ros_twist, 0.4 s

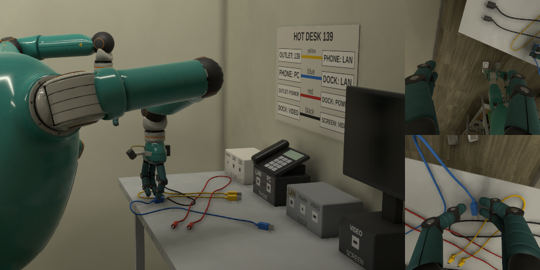R 435 54 35, -1 0 -100, 6 100 0, 23, tips 0 -20 145, 12 20 146, -12 20 146. L 420 335 215, 0 0 -100, 0 -100 0, 126, tips 0 75 145, 12 -74 147, -12 -74 147. Base. Camera -388 -1347 471, 57 81 -17, 82 -58 0

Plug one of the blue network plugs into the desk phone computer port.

right_twist: {linear: {x: 0.012, y: -0.005, z: 0.173}, angular: {x: 0.00, y: 0.00, z: 0.00}}
right_gripper: {position: 0.005}
right_thumb: {thumb_x: 0.000, thumb_y: 0.020, thumb_z: -0.005}
right_index: {index_x: 0.000, index_y: -0.013, index_z: -0.003}
right_middle: {middle_x: 0.000, middle_y: -0.014, middle_z: -0.003}
left_twist: {linear: {x: 0.000, y: 0.000, z: 0.000}, angular: {x: 0.00, y: 0.00, z: 0.00}}
left_gripper: {position: 0.126}
left_thumb: {thumb_x: 0.000, thumb_y: 0.000, thumb_z: 0.000}
left_index: {index_x: 0.000, index_y: 0.000, index_z: 0.000}
left_middle: {middle_x: 0.000, middle_y: 0.000, middle_z: 0.000}
cmd_vel: {linear: {x: 0.000, y: 0.000}, angular: {z: 0.000}}
